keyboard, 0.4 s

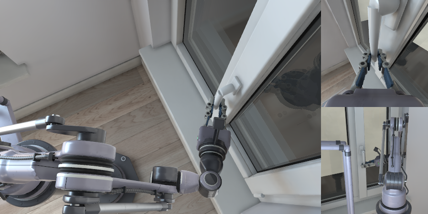R 129 741 236, 18 37 91, 98 -2 -19, 15. Camera 1611, -4 95 30, 100 4 0

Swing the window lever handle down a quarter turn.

> r2 s5 z24
